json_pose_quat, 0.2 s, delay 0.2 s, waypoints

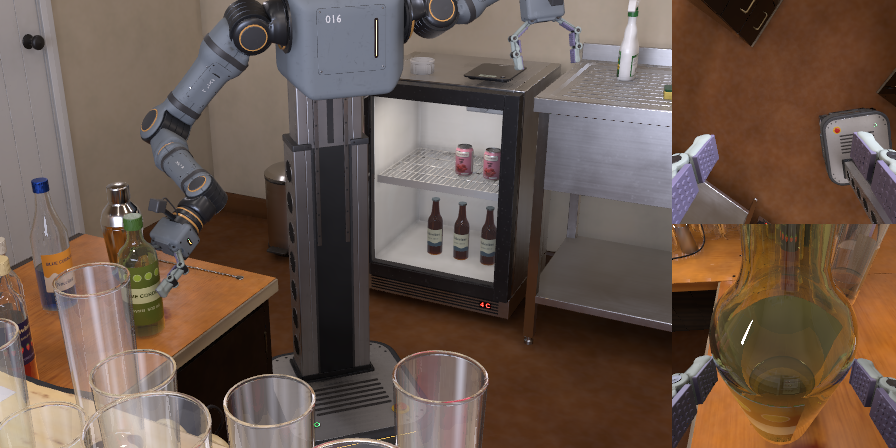R 472 -528 878, 53 -68 -50, -79 -61 0, 106. L 393 335 1197, 27 3 -96, -14 -99 -7, 106. Camera 1932 -561 1588, -89 25 -39, 28 96 -2
{"right": {"position": [0.472, -0.528, 0.878], "rotation": [0.220, 0.780, -0.380, 0.446], "gripper": 0.106}, "left": {"position": [0.393, 0.335, 1.197], "rotation": [0.027, -0.988, 0.076, -0.134], "gripper": 0.106}}

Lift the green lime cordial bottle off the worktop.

{"right": {"rotation": [0.220, 0.780, -0.380, 0.447], "gripper": 0.066}}
